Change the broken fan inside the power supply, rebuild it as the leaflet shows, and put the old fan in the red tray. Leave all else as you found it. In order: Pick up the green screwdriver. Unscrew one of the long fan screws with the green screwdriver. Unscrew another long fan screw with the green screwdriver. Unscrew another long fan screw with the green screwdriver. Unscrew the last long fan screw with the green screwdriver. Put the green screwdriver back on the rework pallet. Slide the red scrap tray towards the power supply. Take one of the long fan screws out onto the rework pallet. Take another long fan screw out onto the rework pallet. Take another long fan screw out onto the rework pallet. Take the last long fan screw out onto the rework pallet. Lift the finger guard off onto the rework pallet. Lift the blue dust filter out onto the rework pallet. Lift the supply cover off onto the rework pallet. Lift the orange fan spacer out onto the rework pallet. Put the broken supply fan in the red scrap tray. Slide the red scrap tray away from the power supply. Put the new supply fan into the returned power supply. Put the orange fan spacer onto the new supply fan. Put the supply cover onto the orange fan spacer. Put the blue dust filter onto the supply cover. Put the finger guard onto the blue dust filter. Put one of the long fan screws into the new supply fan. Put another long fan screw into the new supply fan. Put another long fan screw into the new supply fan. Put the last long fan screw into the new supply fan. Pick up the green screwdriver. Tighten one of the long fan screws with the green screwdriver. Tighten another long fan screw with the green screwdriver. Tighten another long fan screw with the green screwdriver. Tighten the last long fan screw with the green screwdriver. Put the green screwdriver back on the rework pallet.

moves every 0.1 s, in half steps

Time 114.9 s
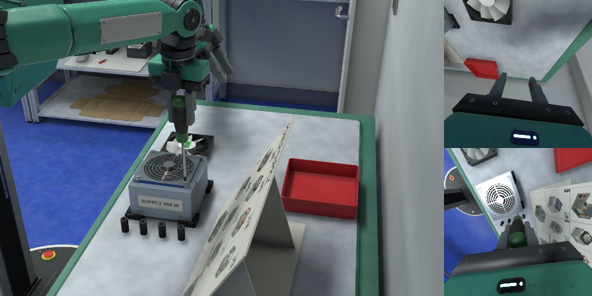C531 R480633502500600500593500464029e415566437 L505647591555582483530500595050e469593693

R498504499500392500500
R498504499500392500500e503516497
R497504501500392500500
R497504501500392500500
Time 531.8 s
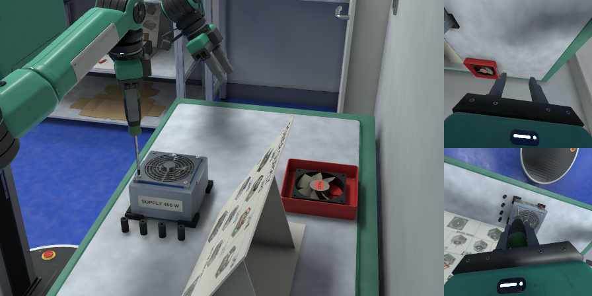C531 R455632508501600500467500594029e411598429 L505647591555582483530500595050e469593693

R499508502500486500500
R498508499500542500500
R498506499500586500500
R498504499500606500500e497492497
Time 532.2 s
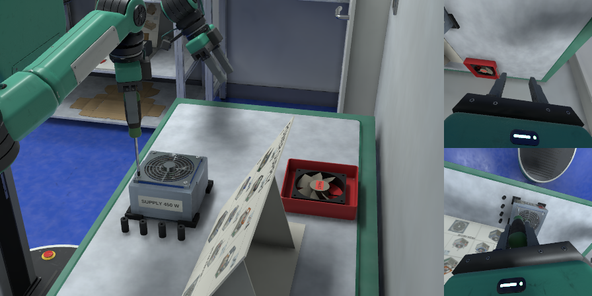C531 R455633508500600500480500598029e411599429 L505647591555582483530500595050e469593693

R496504498500608500500
R496504498500608500500
R496504498500608500500
R498504499502608501500
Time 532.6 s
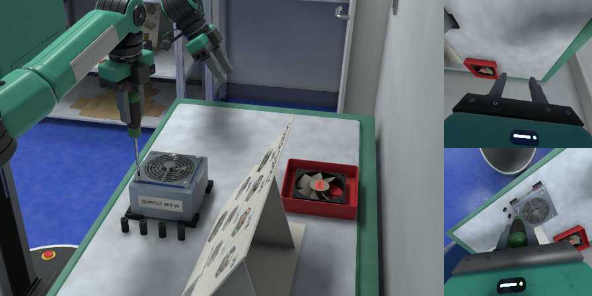C531 R455633508500600500566500575029e411597428 L505647591555582483530500595050e469592693

R497504501500608500500e501492498
R497504501500608500500
R497504501500608500500
R497504501501608498500
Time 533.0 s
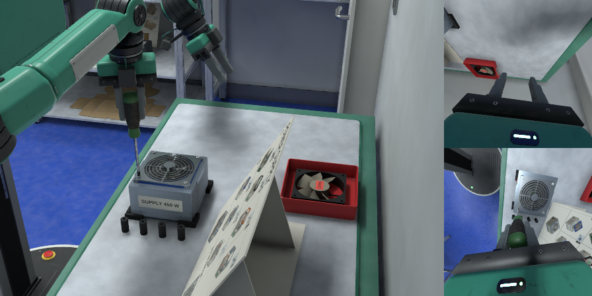C531 R455633508500600500599500512029e411595428 L505647591555582483530500595050e469593693

R497504501501606498500
R498504499503608499500e496494498
R498504499503608499500
R497504501500608500500
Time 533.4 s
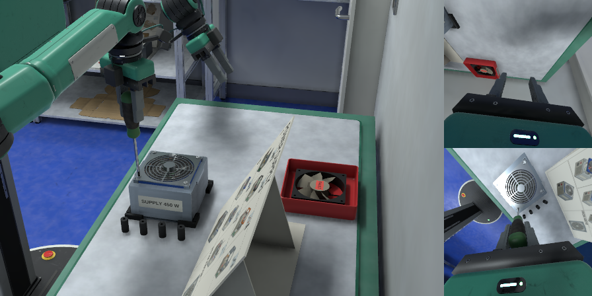C531 R455633508500600500577500436029e410594428 L505647591555582483530500595050e469592693

R499504502500608500500
R499504502500608500500e499492497
R499504502501608498500
R497504501501608498500
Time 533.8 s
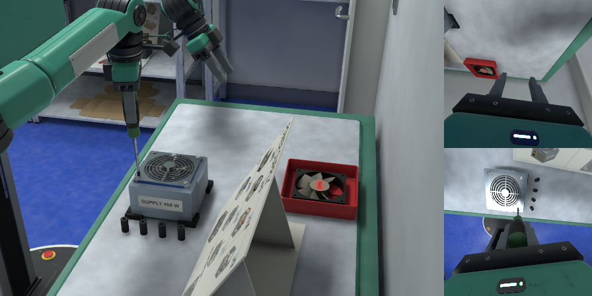C531 R455633508500600500496500400029e410592428 L505647591555582483530500595050e469592693

R500504500501608498500
R500504500500608500500e500490500
R500504500500610500500
R500504500501610498500
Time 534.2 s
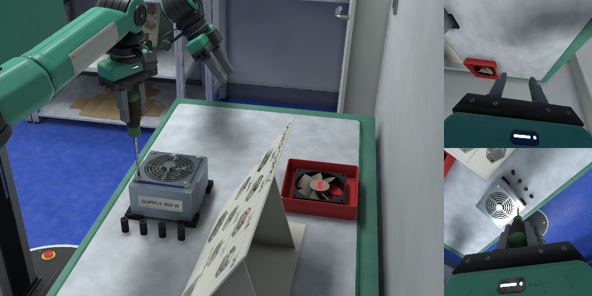C531 R455633508500600500424500435029e410591428 L505647591555582483530500595050e469593693

R498504499501600498500
R498504499501562498500
hold
hold
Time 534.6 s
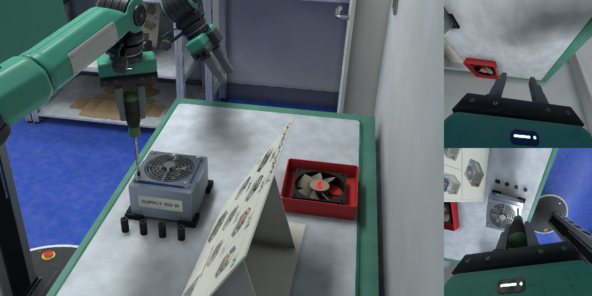C531 R455633508500600500402500478029e410590428 L505647591555582483530500595050e469593693

hold
R500496500
R497490501500494500500
R497488501498456499500
R496494500498414499500
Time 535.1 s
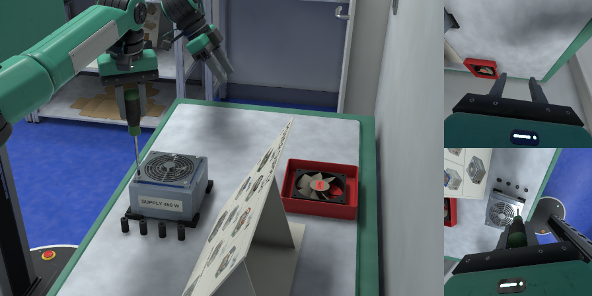C531 R455632508500600500407500464029e410590428 L505647591555582483530500595050e469593693

R496498500500396500500e500502500
R496498500500394500500
R496498500499394497500
R498498499498392499500
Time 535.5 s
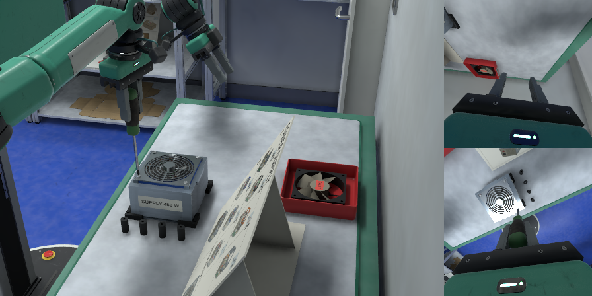C531 R455632508500600500452500412029e410591428 L505647591555582483530500595050e469592693

R498498499498392499500
R496498500500392500500
R496498498500394500500e498504499
R498498499498394499500
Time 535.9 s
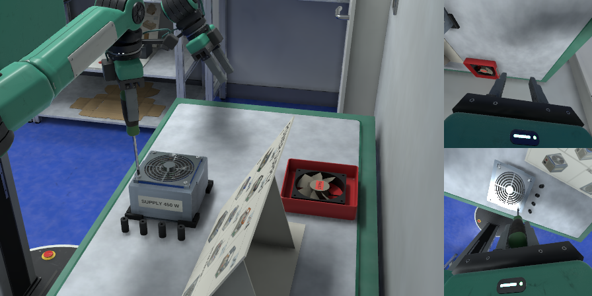C531 R455632508500600500532500405029e410593428 L505647591555582483530500595050e469592693

R498498499498392499500
R498498499498392499500
R498498499498392499500
R498498499498392499500
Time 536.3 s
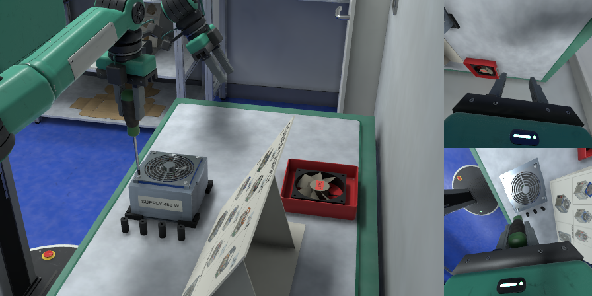C531 R455632507501600500591499459029e410595428 L505647591555582483530500595050e469592693

R500498500497394501500e503504499
R500498500499394502500
R499498502500394500500
R499500502498394499500
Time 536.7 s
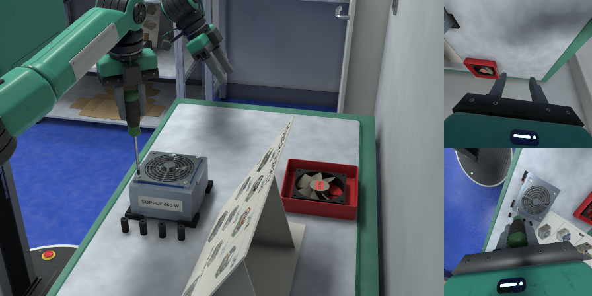C531 R455632507500600500592500538029e410597428 L505647591555582483530500595050e469592693

R497498501498392499500e504506502
R499498502498392499500
R499498502498392499500
R499498502498394499500e504506502
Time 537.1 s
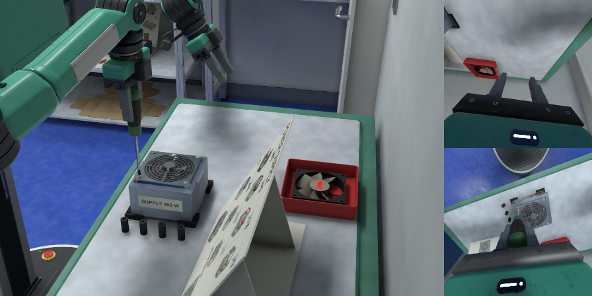C531 R455632508501600500535500594029e411598429 L505647591555582483530500595050e469593693

R497498501498394499500
R497498501497402501500
R497498501499440502500
R497498501500478500500
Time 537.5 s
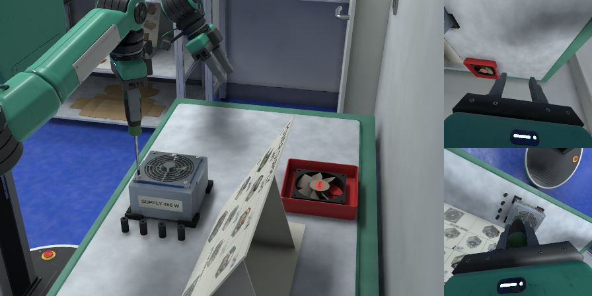C531 R455632508500600500462500593029e412600429 L505647591555582483530500595050e469593693

hold
hold
R498504499
R498510499500508500500
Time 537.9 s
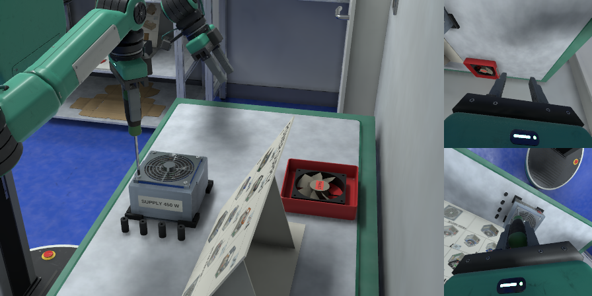C531 R455633508500600500458500591029e412600429 L505647591555582483530500595050e469593693

R498508499500544500500e498498499
R498504499500586500500e497494497
R498504499500604500500
R496504498500606500500
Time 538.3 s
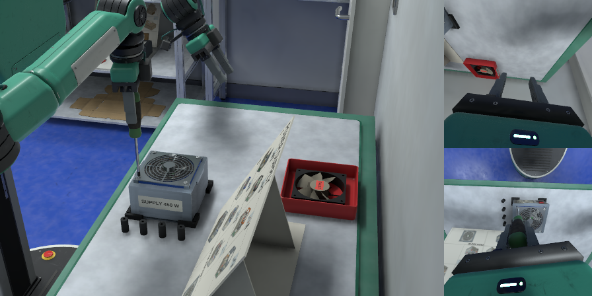C531 R455633508500600500511500599029e411599429 L505647591555582483530500595050e469593693

R496504498500608500500
R496502498500608500500e497494497
R497504501500608500500
R497504501500608500500
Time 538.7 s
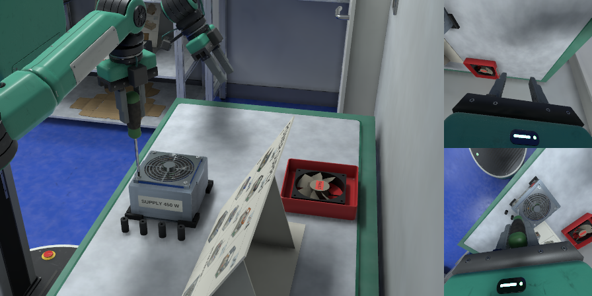C531 R455633508500600500580500560029e411598428 L505647591555582483530500595050e469593693

R497504501500608500500
R497502501501606498500e497496497
R497504501501606498500
R497504501501608498500
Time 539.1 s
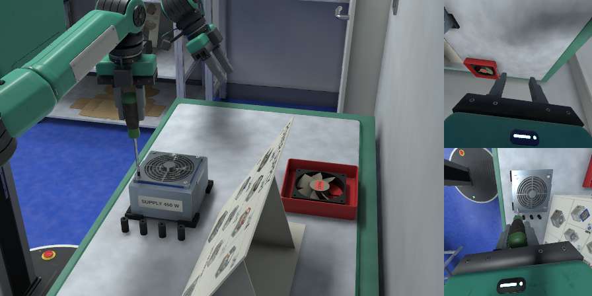C531 R455633508500600500598500483029e411597428 L505647591555582483530500595050e469593693

R497504501500608500500e499492497
R497502501502608501500
R497504501501608498500
R497504501501608498500
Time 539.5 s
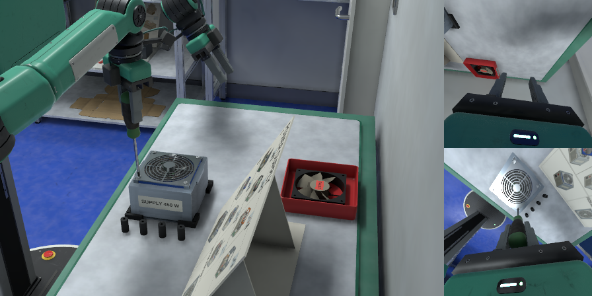C531 R455633508500600500554500416029e410595428 L505647591555582483530500595050e469592693

R499502502500608500500
R500502500502608501500e501492503
R500502500500608500500
R499504502501608498500
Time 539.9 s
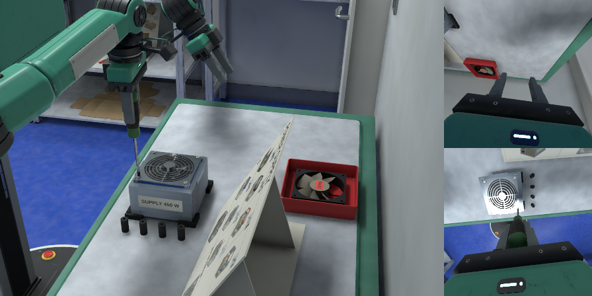C531 R455634508500600500475500403029e410594428 L505647591555582483530500595050e469592693

R499502502501608498500
R499502502500606500500e502494501
R499502502500608500500
R499504502501600498500
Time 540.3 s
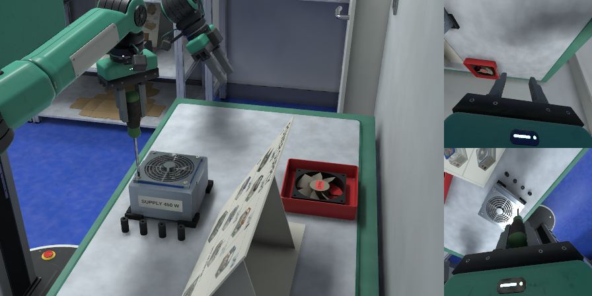C531 R455634508500600500418500443029e410592428 L505647591555582483530500595050e469593693

R497502501501562498500
hold
hold
R500502500500500500500
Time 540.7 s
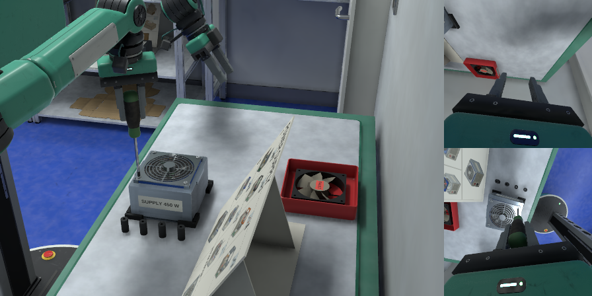C531 R455634508500600500403500478029e410592428 L505647591555582483530500595050e469593693

hold
hold
R497496501
R497490501501492498500
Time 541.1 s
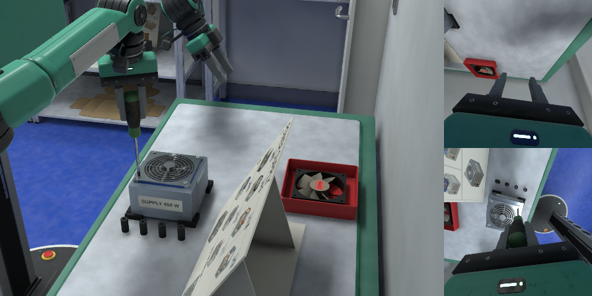C531 R455633508500600500402500478029e410592428 L505647591555582483530500595050e469593693

R497490501500454500500
R496494500498414499500e502500501
R496498500498396499500
R496498500498394499500
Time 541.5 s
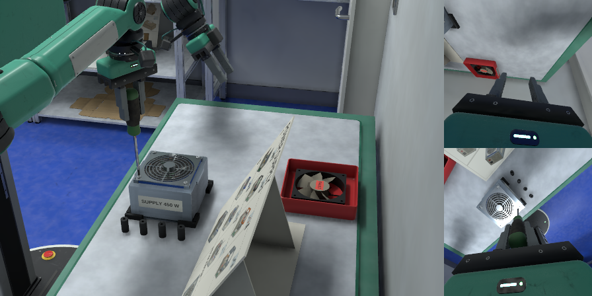C531 R455632508500600500436500423029e410592428 L505647591555582483530500595050e469592693

R496498500498394499500
R496498500500394500500
R496498500500394500500e498502499
R496498498498394499500
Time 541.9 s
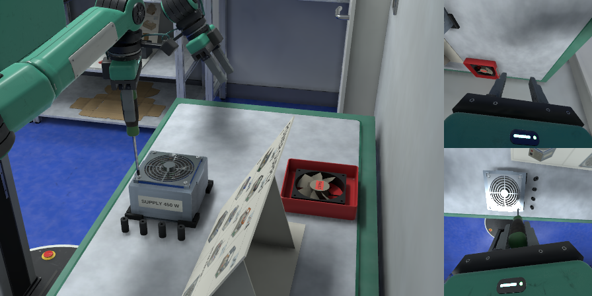C531 R454632508500600500512500401029e410594428 L505647591555582483530500595050e469592693

R498498499498392499500
R498498499500394500500
R499498497500392500500
R499498497498392499500
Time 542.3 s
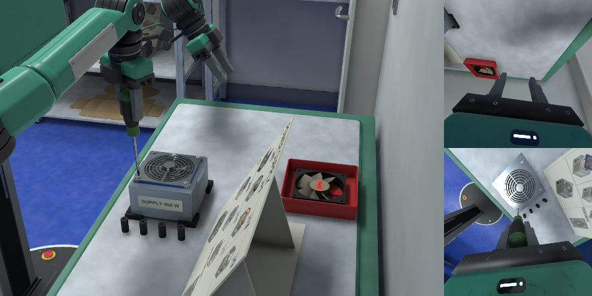C531 R455632507500600500580500441029e410596428 L505647591555582483530500595050e469592693

R498498499498392499500e502504501
R498498499498392499500
R500498500498392499500
R500498500498394499500
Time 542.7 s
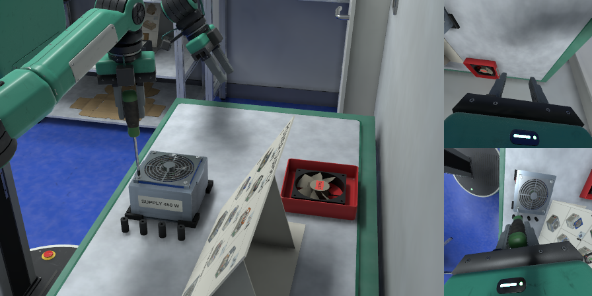C531 R455632507501600500598499519029e410597428 L505647591555582483530500595050e469592693

R500498500498394499500
R499498502499392502500e504502502
R499498502499392502500
R499498502498394499500
